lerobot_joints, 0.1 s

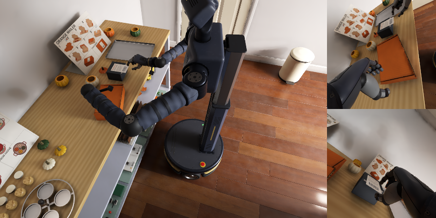R joints 6 42 -47 125 -46 -65 79, 504 -191 952, 70 -9 -71, 70 -8 71, 15, tips 15 25 125, 16 68 126, 6 43 75, -10 40 66, -22 39 60. L joints 85 45 -90 84 99 -60 -31, 594 194 1002, -3 14 -99, -42 90 14, 55, tips 15 -12 124, 21 -82 125, 4 -82 125, -12 -83 122, -28 -85 109. Torso joints 755. Base. Camera 110 867 1951, 10 -58 -81, -99 -12 -3
{"right_j1.pos": 6.2, "right_j2.pos": 41.5, "right_j3.pos": -46.7, "right_j4.pos": 125.4, "right_j5.pos": -46.1, "right_j6.pos": -64.6, "right_j7.pos": 79.3, "right_grip.pos": 16, "right_thumb_x.pos": 15.0, "right_thumb_y.pos": 25.1, "right_thumb_z.pos": 124.9, "right_index_x.pos": 15.6, "right_index_y.pos": 67.8, "right_index_z.pos": 125.6, "right_middle_x.pos": 6.4, "right_middle_y.pos": 43.4, "right_middle_z.pos": 74.5, "right_ring_x.pos": -9.9, "right_ring_y.pos": 40.1, "right_ring_z.pos": 66.3, "right_little_x.pos": -21.6, "right_little_y.pos": 39.1, "right_little_z.pos": 59.9, "left_j1.pos": 84.6, "left_j2.pos": 45.2, "left_j3.pos": -89.6, "left_j4.pos": 84.0, "left_j5.pos": 99.2, "left_j6.pos": -59.6, "left_j7.pos": -30.7, "left_grip.pos": 57, "left_thumb_x.pos": 15.1, "left_thumb_y.pos": -12.2, "left_thumb_z.pos": 124.3, "left_index_x.pos": 21.0, "left_index_y.pos": -81.7, "left_index_z.pos": 125.5, "left_middle_x.pos": 3.9, "left_middle_y.pos": -81.9, "left_middle_z.pos": 125.4, "left_ring_x.pos": -12.2, "left_ring_y.pos": -82.8, "left_ring_z.pos": 121.8, "left_little_x.pos": -27.8, "left_little_y.pos": -84.6, "left_little_z.pos": 109.1, "t1.pos": 755.2, "forward.pos": 0.0, "left.pos": 0.0, "turn_left.pos": 0.0}

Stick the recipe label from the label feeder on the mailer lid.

{"right_j1.pos": 6.1, "right_j2.pos": 39.7, "right_j3.pos": -46.8, "right_j4.pos": 119.7, "right_j5.pos": -51.8, "right_j6.pos": -60.8, "right_j7.pos": 84.4, "right_grip.pos": 16, "right_thumb_x.pos": 15.1, "right_thumb_y.pos": 25.1, "right_thumb_z.pos": 124.9, "right_index_x.pos": 15.4, "right_index_y.pos": 68.1, "right_index_z.pos": 125.6, "right_middle_x.pos": 6.3, "right_middle_y.pos": 43.4, "right_middle_z.pos": 74.6, "right_ring_x.pos": -10.0, "right_ring_y.pos": 40.1, "right_ring_z.pos": 66.4, "right_little_x.pos": -21.3, "right_little_y.pos": 39.1, "right_little_z.pos": 59.2, "left_j1.pos": 84.6, "left_j2.pos": 45.2, "left_j3.pos": -89.6, "left_j4.pos": 84.0, "left_j5.pos": 99.2, "left_j6.pos": -59.6, "left_j7.pos": -30.7, "left_grip.pos": 57, "left_thumb_x.pos": 15.0, "left_thumb_y.pos": -11.3, "left_thumb_z.pos": 124.5, "left_index_x.pos": 21.2, "left_index_y.pos": -82.1, "left_index_z.pos": 125.7, "left_middle_x.pos": 3.9, "left_middle_y.pos": -82.1, "left_middle_z.pos": 125.5, "left_ring_x.pos": -12.2, "left_ring_y.pos": -82.6, "left_ring_z.pos": 121.8, "left_little_x.pos": -27.8, "left_little_y.pos": -84.6, "left_little_z.pos": 109.1, "t1.pos": 755.3, "forward.pos": 0.0, "left.pos": 0.0, "turn_left.pos": 0.0}
